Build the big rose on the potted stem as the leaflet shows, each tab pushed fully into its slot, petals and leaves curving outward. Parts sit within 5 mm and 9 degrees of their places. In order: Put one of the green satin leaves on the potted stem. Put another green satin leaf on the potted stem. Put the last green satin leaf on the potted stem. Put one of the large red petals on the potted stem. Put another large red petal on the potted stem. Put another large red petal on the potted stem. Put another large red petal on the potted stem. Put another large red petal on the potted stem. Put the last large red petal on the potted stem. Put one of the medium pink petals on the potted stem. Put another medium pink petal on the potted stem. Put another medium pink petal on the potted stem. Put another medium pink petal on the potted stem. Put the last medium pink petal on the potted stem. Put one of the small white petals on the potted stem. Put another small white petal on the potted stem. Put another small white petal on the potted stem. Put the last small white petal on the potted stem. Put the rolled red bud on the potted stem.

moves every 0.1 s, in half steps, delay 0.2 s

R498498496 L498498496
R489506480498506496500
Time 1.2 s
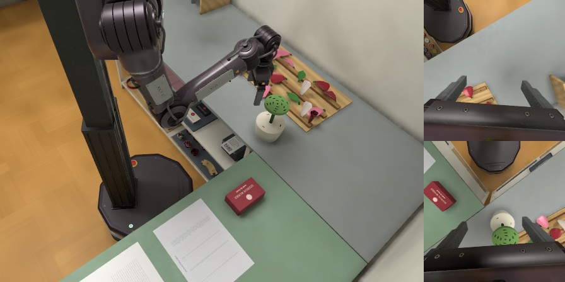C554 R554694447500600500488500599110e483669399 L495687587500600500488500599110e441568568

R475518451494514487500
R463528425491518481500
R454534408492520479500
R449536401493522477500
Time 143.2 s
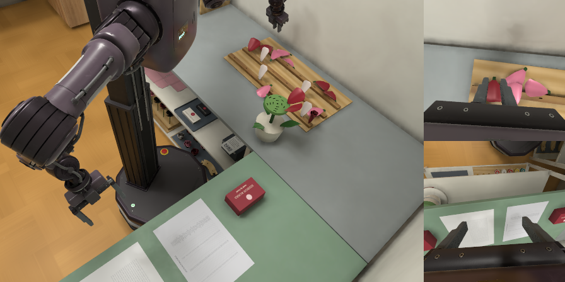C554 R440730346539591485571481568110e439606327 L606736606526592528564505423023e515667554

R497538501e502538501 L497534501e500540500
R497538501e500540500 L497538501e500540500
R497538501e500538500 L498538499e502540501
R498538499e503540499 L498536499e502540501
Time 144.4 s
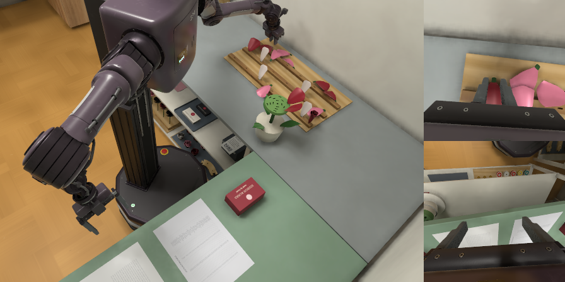C554 R440749346539591485571481568110e440624327 L606755606526592528564505423023e515686554

L505496499503500499500
L516490496504502498500e505490507
L528484491503502495500e510482515
R498502499 L538482487503504490500e512478519
L544482484504506489500e513474521
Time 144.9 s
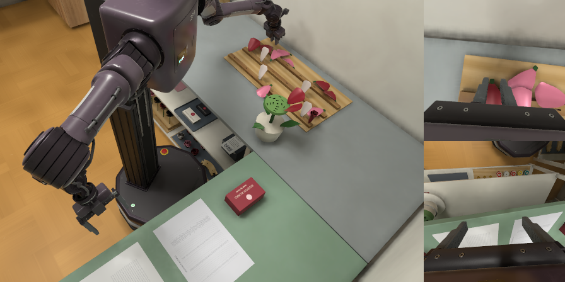C554 R440749346539591485571481568110e440624327 L608754605527592529563505423023e516685555

L544482480503506490500e515468525
L542484476503506490500e517462526
L535490476502506492500e517456526
L525496477500506493500e519452527
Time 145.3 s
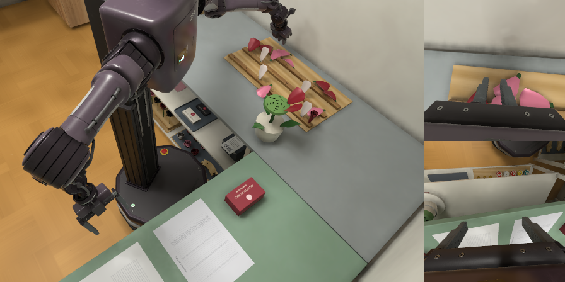C554 R440749346539591485571481568110e440625327 L618750602535589530561503421023e519679560

L511502481498504496500e517450526
L494508490496502500500e518448524
L480512498495502504500e516448521
L468514507496500507500e515450518
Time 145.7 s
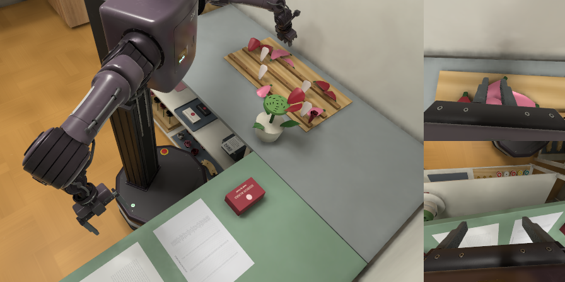C554 R440749346539591485571481568110e440625327 L624750597540587529558501419023e523669566

L459514518495496509500e510452515
L454512524497494510500e511454513
L452508527497494510500e510458511
L453504528497492510500e508466507
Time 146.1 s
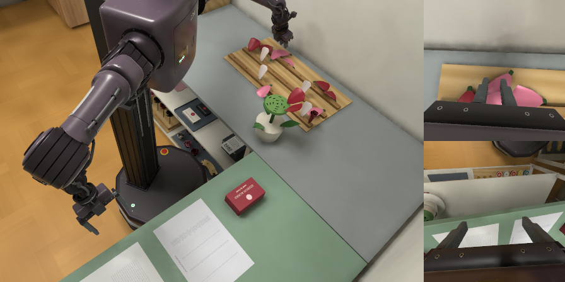C554 R440749346539591485571481568110e440625327 L618753598535590527559501419023e526657570

L460500525499492509500e507474504
L470498520
L482498510501498503500
hold
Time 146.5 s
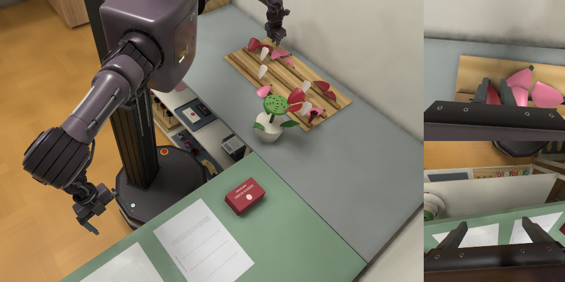C554 R440749346539591485571481568110e440625327 L608755605527592527563504423023e528649572

hold
hold
L500512504
L499526509500498500500
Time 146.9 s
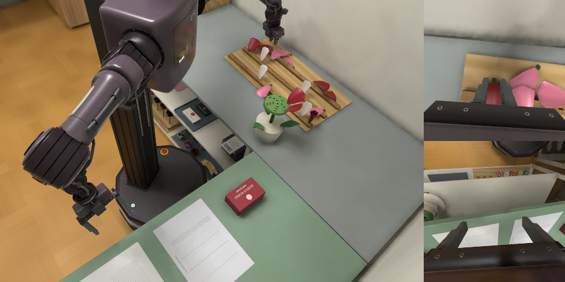C554 R440749346539591485571481568110e440625327 L606755606526593528564505423023e528648572

L500528507
L504522505
L503518502500500500500
L500514500
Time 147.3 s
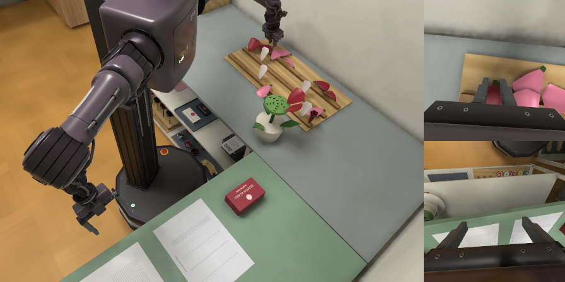C554 R440749346539591485571481568110e440625327 L606759607525593528564505424023e528654570

hold
hold
L499496502500500500496
hold
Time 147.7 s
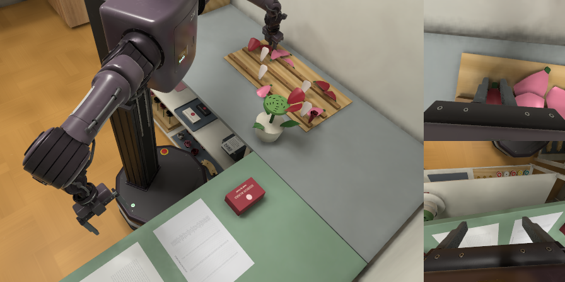C554 R440749346539591485571481568110e440625327 L607763608525593528564505424023e529658568

hold
hold
hold
L498498499500500500496
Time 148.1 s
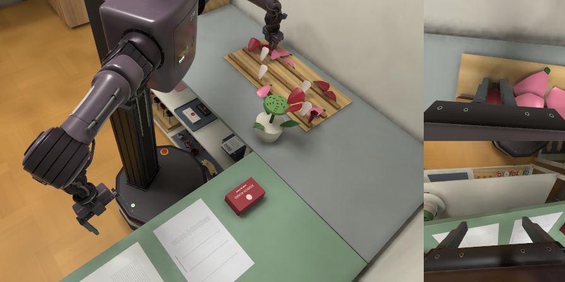C554 R440749346539591485571481568110e440625327 L607763608525593528564505424023e529658568

hold
L498498499500500500496
hold
L497498501500500500497
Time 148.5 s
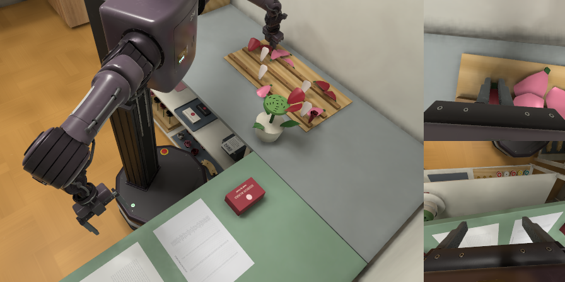C554 R440749346539591485571481568110e440625327 L607763608525593528564505424015e530658568

hold
L498498499
L498496499501500498497
L498486499
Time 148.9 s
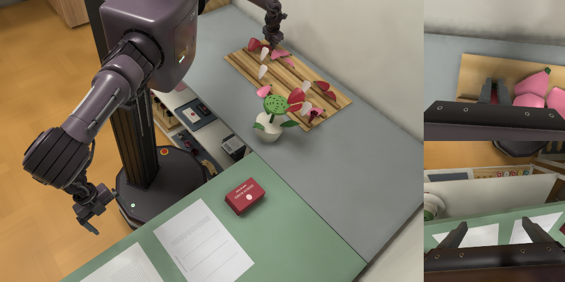C554 R440749346539591485571481568110e440625327 L607763608525593528564505424011e530658568

L497472501500500500500
L498462499
L498460499
L498474499
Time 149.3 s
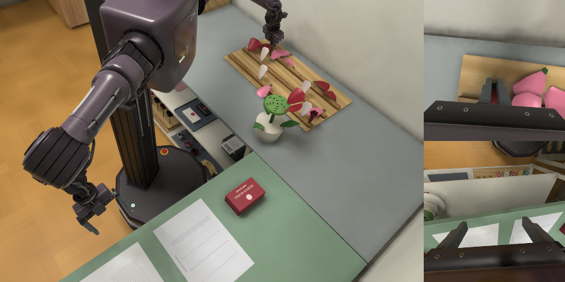C554 R440749346539591485571481568110e440625327 L607760608525593528564505424010e529656569

hold
hold
L497500501500500500497
hold
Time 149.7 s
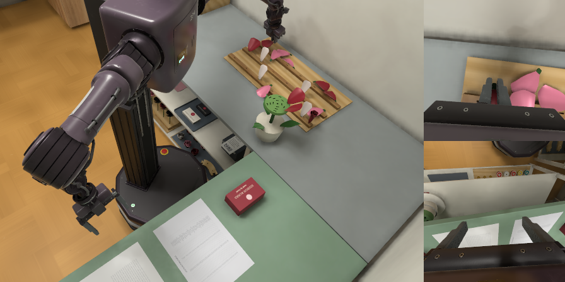C554 R440749346539591485571481568110e440625327 L607755608525593528564505424009e528651571

hold
L497496498
hold
hold
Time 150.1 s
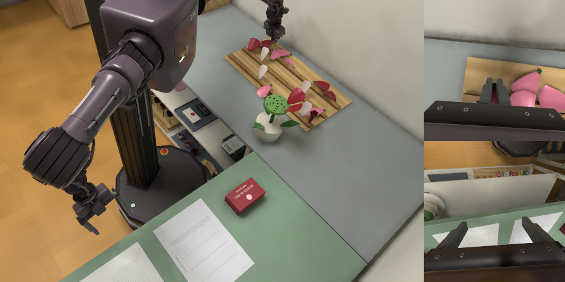C554 R440749346539591485571481568110e440625327 L607755608525593528564505424009e528651571

L497498501
hold
hold
hold
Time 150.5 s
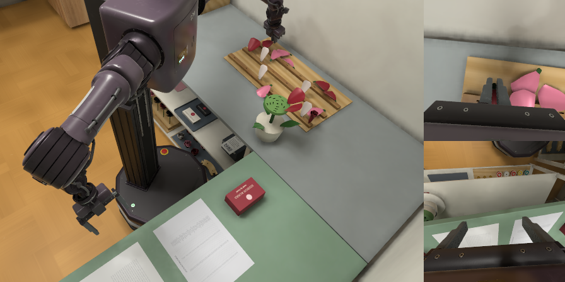C554 R440749346539591485571481568110e440625327 L607755608525593528564505424008e528650571

hold
L482490515507508492500
L465482528511518485500
L450490526509530484500e523392504
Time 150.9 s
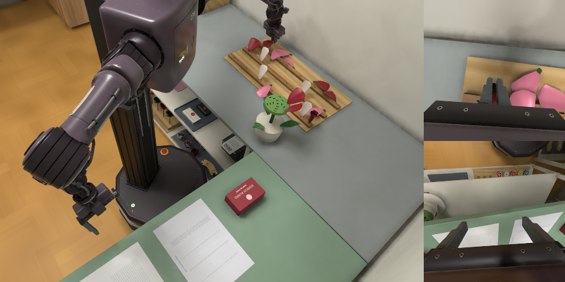C554 R440749346539591485571481568110e440625327 L607755608525593528564505424007e528650571

Re499498502 L444502525509542484500e523430493
L441506530508548486500
L440510532503552490500
L442516531500554496500
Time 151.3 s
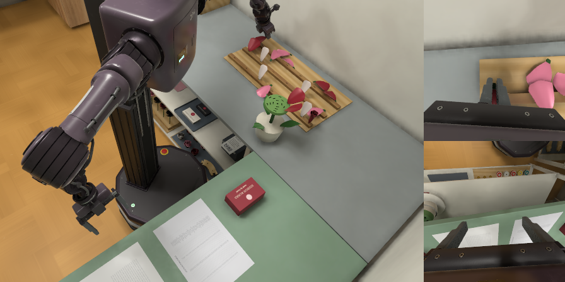C554 R440749346539591485571481568110e439624327 L597753615541587528547506412007e531631572

L449522524498550499500
L463526516498538499500
L480530507498520499500
L493528500
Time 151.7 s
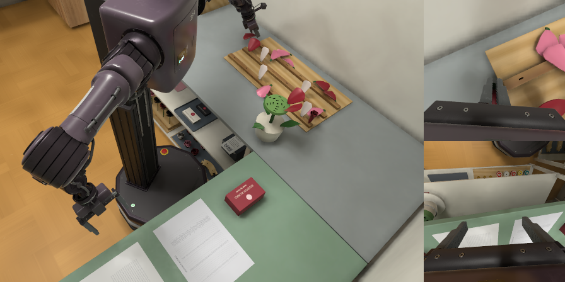C554 R440749346539591485571481568110e440624327 L585757621552585510509505401007e527637574

L498522499
L500514500
hold
L498500499
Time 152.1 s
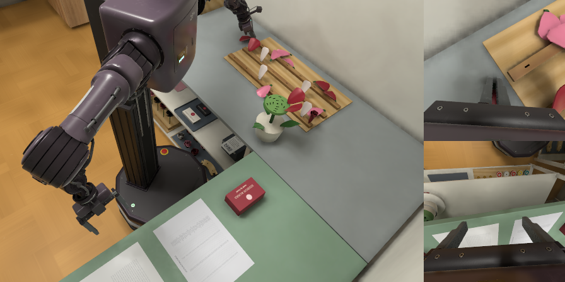C554 R440749346539591485571481568110e440624327 L583763622553585504500504400007e521647575

hold
hold
L498498499500500500520
hold
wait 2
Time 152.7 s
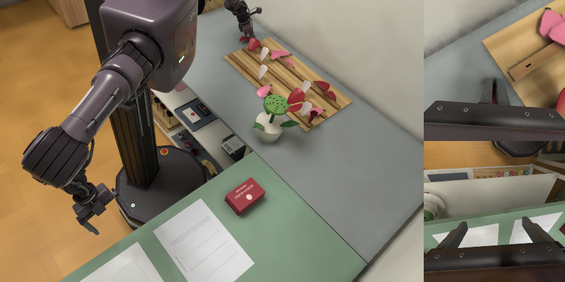C554 R440749346539591485571481568110e440624327 L583764622552585504501505400007e521648574

hold
hold
L494490499500500500540
L484474500500500500540
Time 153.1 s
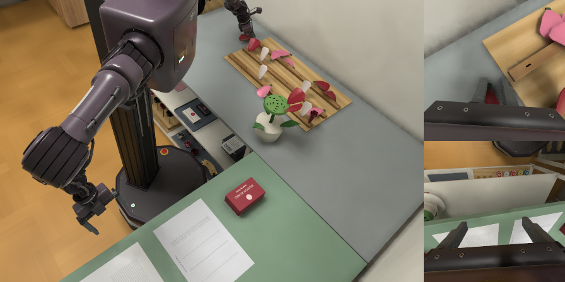C554 R440749346539591485571481568110e440624327 L583764622553585504501505400027e521648574

L468452502502500501540
R498500499 L453430505501500503530
L437422512499502506500
L416428525496502514500
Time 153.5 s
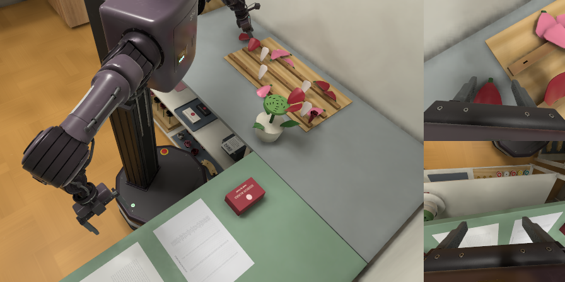C554 R440749346539591485571481568110e440624327 L578757623552585505501505400077e524640575

L419464524496502527500
L451528508494502543500
L487564490494502543500
L518556478497502529500
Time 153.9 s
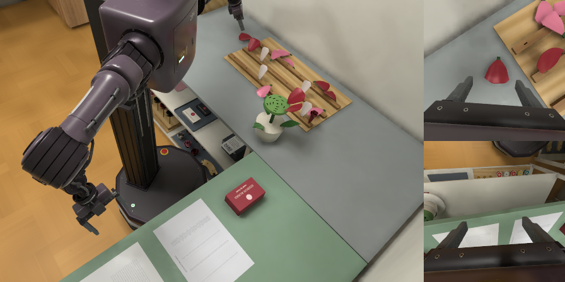C554 R440749346539591485571481568110e440624327 L562746627537593503499504400085e532629571

L529532475498500515500
L516510484
L501500494
hold
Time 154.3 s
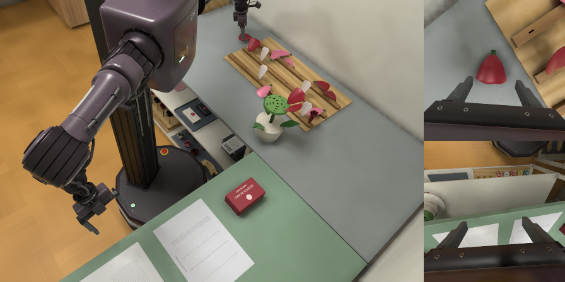C554 R440749347539591485571481568110e440624327 L566757623519598500498500400085e531633572

hold
L497512512
L496526523500502500500
L494530518
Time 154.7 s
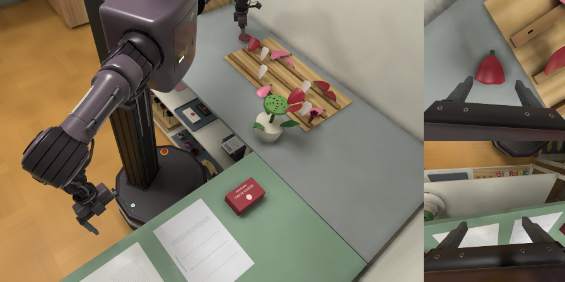C554 R440749346539591485571481568110e440624327 L566757623519598500498500400085e531633572

L499528506
L501522498
L502514497
L501506498
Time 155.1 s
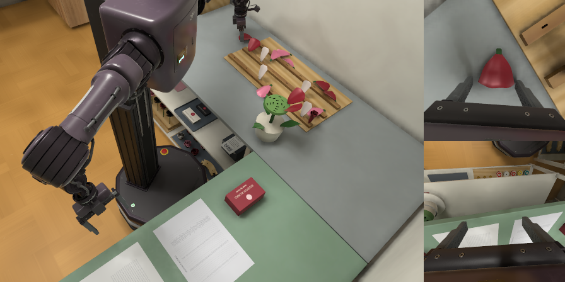C554 R440749347539591485571481568110e440624327 L565764626519598499497500400085e523642575

hold
hold
L497498501500500500460
L498498499500500500460
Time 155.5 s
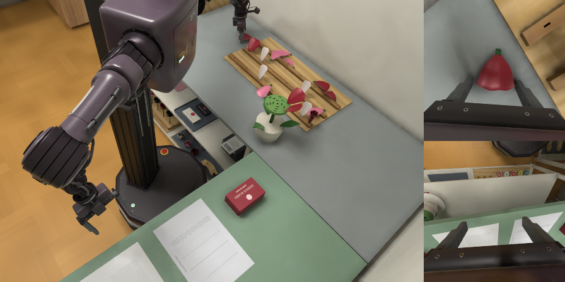C554 R440749346539591485571481568110e440624327 L565766626519598500497500400085e522646575

L498498499501498498460
hold
L498498499500500500500
L498498499500500500468
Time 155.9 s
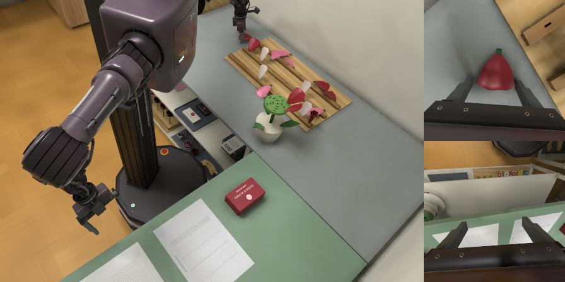C554 R440749346539591485571481568110e440624327 L565766626519598500498501400080e522645575

L498496499
L500486500
L500474500
L498462499
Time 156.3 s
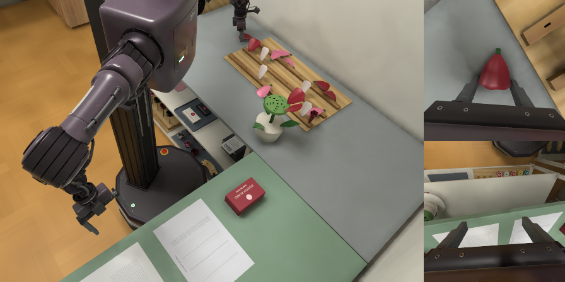C554 R440749346539591485571481568110e440624327 L565765626519598500498501400062e522645575

L498460496
L498474496
hold
hold
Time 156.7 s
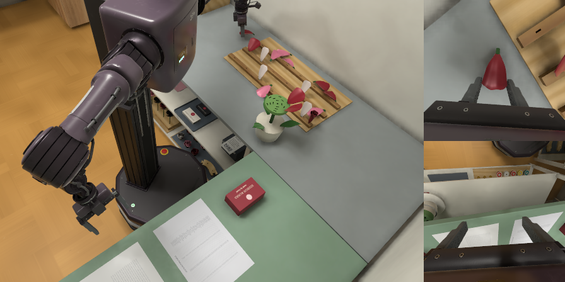C554 R440749346539591485571481568110e440624327 L565758626519598500498501400049e528636574

hold
Re502500501 L502474476498498503500e524466491
L503448451496494507496e549430475
L505434429495488509500
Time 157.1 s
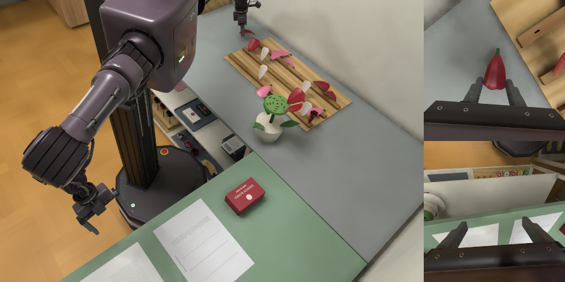C554 R440749347539591485571481568110e440624327 L565757625519598500498500400045e529636573

L502436409491482511500
L503440400490482513505
L502448397489482515500
L504450394489480515500
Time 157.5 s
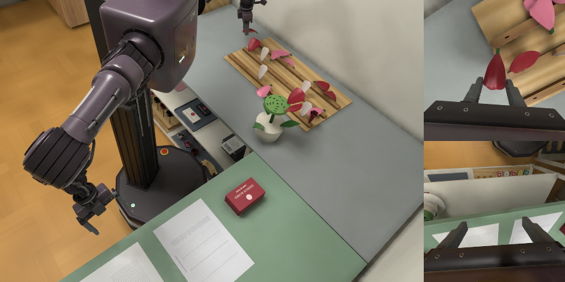C554 R440749346539591485571481568110e440625327 L567744608512599497509496400045e540617565

L505452392489480515500e522434446
L505454389489482515500
L506456387489482515505
L506458387489482515500
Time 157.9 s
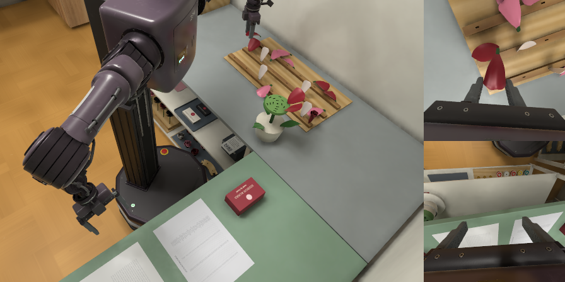C554 R440749346539591485571481568110e440625327 L567733585502600491524491403044e546601554

L505460389488480516500e487454471
L506460390488480516500e463460497
L507462388489480515500e445472523
L507462388489480515500e449486533
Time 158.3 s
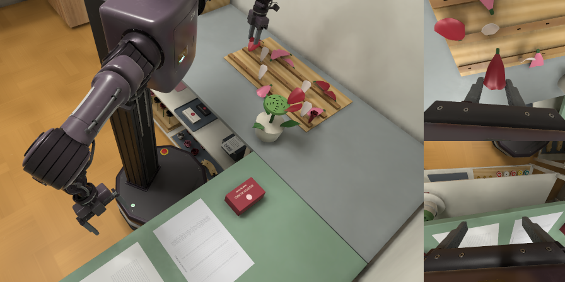C554 R440749346539591485571481568110e440625327 L569724560493598483540487409043e545589545

L507464388489482515500e462498529
L507466388489482515500e476506525
L508466387489480515500e488508516
L508468387489480515500e501510510
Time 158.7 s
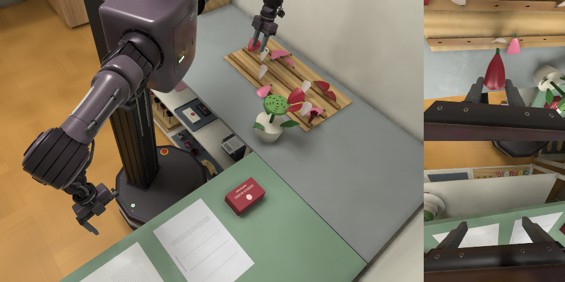C554 R440749346539591485571481568110e440625327 L570716535485595474555486418043e534585550

L506470387489480515500e508516510
L506472387487480514500e513520510
L507472386487480514500
L509474385489480515500
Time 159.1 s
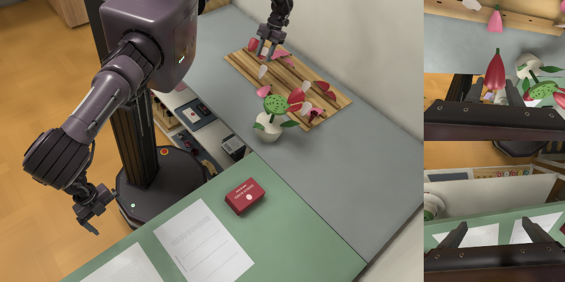C554 R440749346539591485571481568110e440625327 L572709509480591464568487428043e534587553

L509476385489478515500
L509478385489478515500e539530493
L508478387487480514500e543526481
L509482385487480514500e547526474
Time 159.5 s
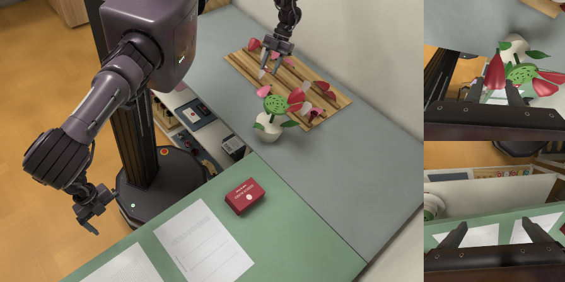C554 R440749346539591485571481568110e440625327 L573703483476585454580490441043e540594554

L512486384487478514500e551526467
L511492386489478515500e553524457
L510500392489480515500e554522448
L508512414489484510500e544520452
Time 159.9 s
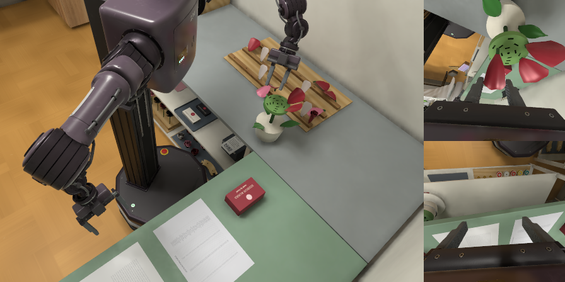C554 R440749346539591485571481568110e440625327 L575700457475578443589496455043e550599548

L506520443493488505500
L501516475
L499506497
hold
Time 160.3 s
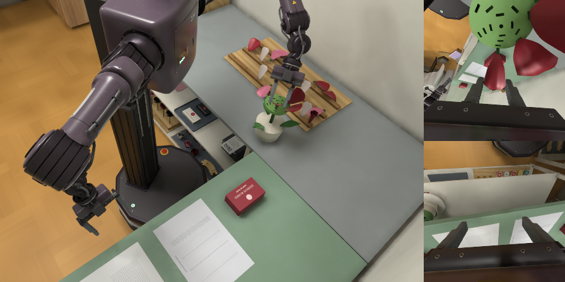C554 R440749346539591485571481568110e440625327 L577703440475573437594501465043e560604538

hold
hold
hold
L501500503
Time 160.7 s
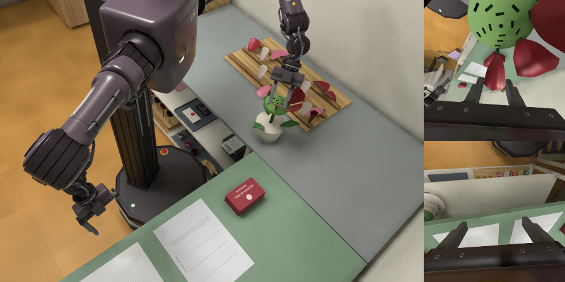C554 R440749346539591485571481568110e440625327 L577703440476573436594500465043e560604537

L501500505
hold
hold
hold
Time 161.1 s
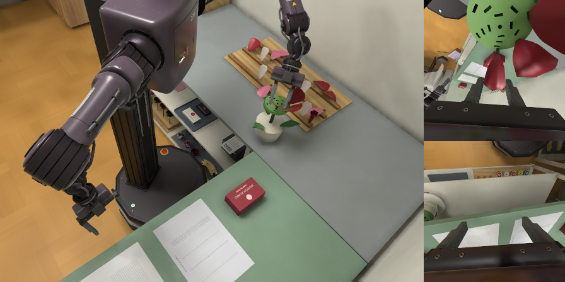C554 R440749346539591485571481568110e440625327 L577703440476573436594500465043e560604537

L499502502499498502500
L497504501497496501500
L497504501497496501500
L496502502
L496508502
